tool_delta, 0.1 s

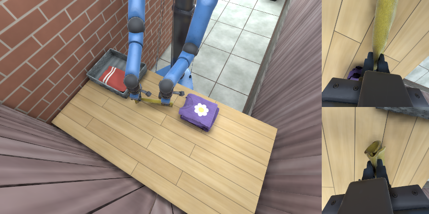R -172 871 461, 1 100 8, 18 -8 98, 10. L 11 873 428, 2 100 7, 18 -7 98, 13. Base. Camera 977, -3 91 41, 100 3 0

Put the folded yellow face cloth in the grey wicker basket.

R500502481500500500495 L500501481500500500494 B500500500
